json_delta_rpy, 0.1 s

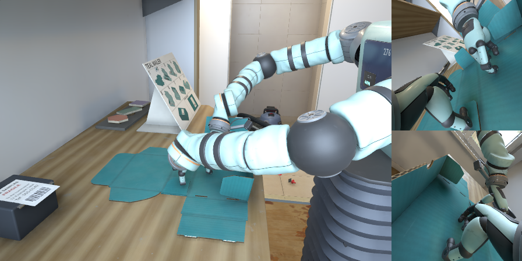R 479 -11 1, 1 1 -100, 37 93 2, 25, tips 14 13 90, 13 66 92, 5 36 62. L 576 53 17, 13 -28 -95, -40 86 -30, 26, tips 15 -13 91, 13 -66 91, 5 -36 63. Base. Camera 446 764 416, 11 -93 -35, -99 -12 0

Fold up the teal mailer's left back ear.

{"right": {"grip": 0.35}, "left": {"position": {"x": 0.4, "y": 1.6, "z": 2.6}, "grip": 0.31}}
